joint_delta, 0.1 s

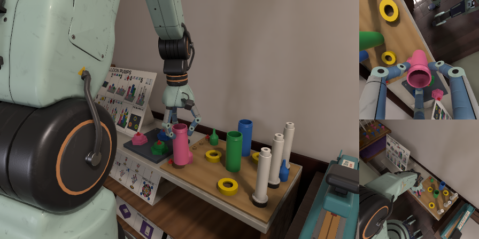R joints -34 17 122 -7 36 -93, 319 227 149, -1 0 -100, -68 74 0, 42, tips 0 -29 146, 25 15 146, -25 14 146. Torso joints 284. Base. Camera -22 -268 448, 52 75 -40, 81 -59 -5

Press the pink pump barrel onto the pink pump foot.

R449499450500555541485t500520492i475485486m525485486 B500500500
